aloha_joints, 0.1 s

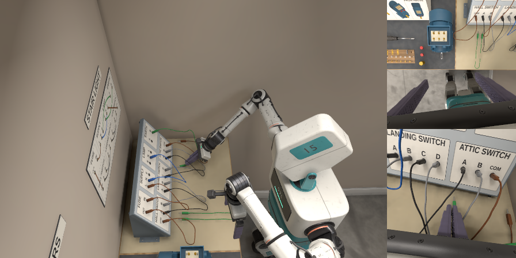R joints 90 92 -122 113 38 -30 57, 464 -473 852, 64 -4 -77, -7 -100 0, 3. L joints 138 23 -99 93 -46 98 -111, 366 74 1229, 0 0 -100, 0 -100 0, 128. Torso joints 389. Base. Camera 580 608 2427, -9 -64 -76, -99 17 -2
[2.412, 0.405, -1.734, 1.619, -0.795, 1.718, -1.931, 1.00, 1.564, 1.612, -2.127, 1.975, 0.667, -0.517, 0.992, 0.03, 0.389, 0.000, 0.000, 0.000]

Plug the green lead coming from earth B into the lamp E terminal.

[2.412, 0.404, -1.734, 1.618, -0.795, 1.719, -1.932, 1.00, 1.540, 1.543, -2.144, 1.900, 0.626, -0.474, 1.060, 0.16, 0.389, 0.000, 0.000, 0.000]
